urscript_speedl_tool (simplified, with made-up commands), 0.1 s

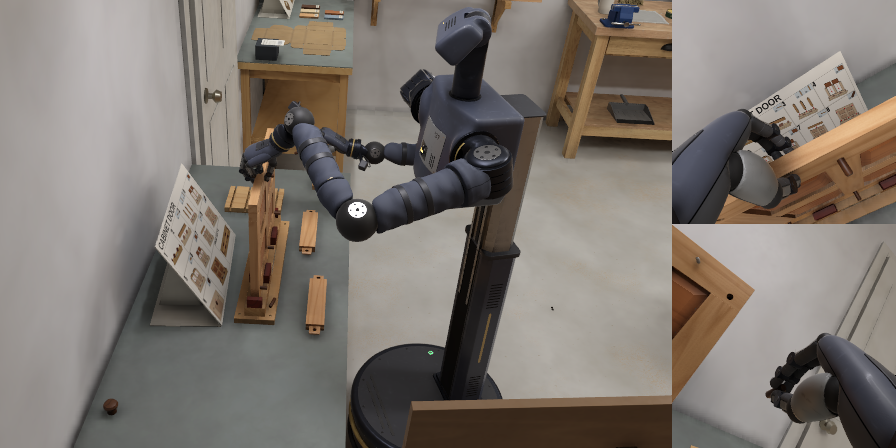R -51 1017 1895, -88 48 5, -47 -88 6, 0, tips 15 40 124, 23 54 125, 6 55 125, -10 43 56, -22 42 51. L -159 907 1532, 0 99 17, 100 0 -2, 18, tips 15 -30 124, 24 -62 126, 6 -63 126, -10 -43 56, -22 -41 51. Base. Camera 1268, 3 56 82, 100 -5 0

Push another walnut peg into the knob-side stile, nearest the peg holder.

right: speedl(in_tool([0.192, 0.127, -0.025, -0.80, 0.07, -0.03]), a=5)
right: rq_move(255)
right: set_thumb([0.000, 0.000, 0.000])
right: set_index([0.000, 0.000, 0.000])
right: set_middle([0.000, 0.000, 0.000])
right: set_ring([0.000, 0.000, 0.000])
right: set_little([0.000, 0.000, 0.000])
left: speedl(in_tool([0.000, 0.000, 0.000, 0.00, 0.00, 0.00]), a=5)
left: rq_move(248)
left: set_thumb([0.000, 0.000, 0.000])
left: set_index([0.000, 0.000, 0.000])
left: set_middle([0.000, 0.000, 0.000])
left: set_ring([0.000, 0.000, 0.000])
left: set_little([0.000, 0.000, 0.000])
set_base([0.000, 0.000, 0.00])
